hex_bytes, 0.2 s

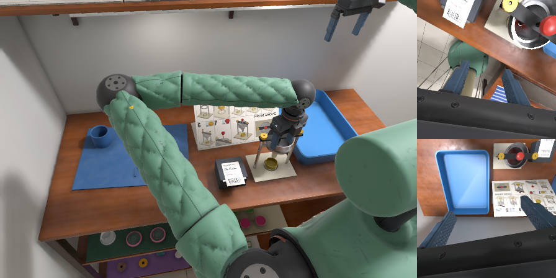R 455 405 830, 0 100 0, -91 0 -41, 110. L 281 686 601, 0 100 0, 89 0 45, 56. Base. Camera 1004, 3 75 66, 100 -4 0

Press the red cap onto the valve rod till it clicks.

done
